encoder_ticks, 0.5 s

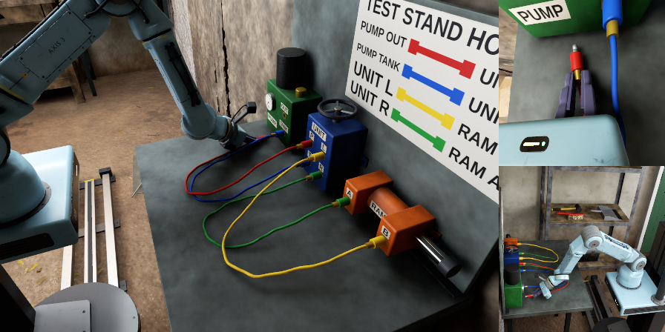R joints -15 51 -17 115 -4 -49 -146, 670 35 14, 81 11 -58, 14 -99 0, 9. Torso joints 504. Base. Camera 372 -734 551, 27 75 -60, 93 -36 -2
1881,2632,1852,3361,2007,1486,386,9,504,0,0,2048

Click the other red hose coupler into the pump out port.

1887,2582,1856,3372,1977,1531,377,0,504,0,0,2048
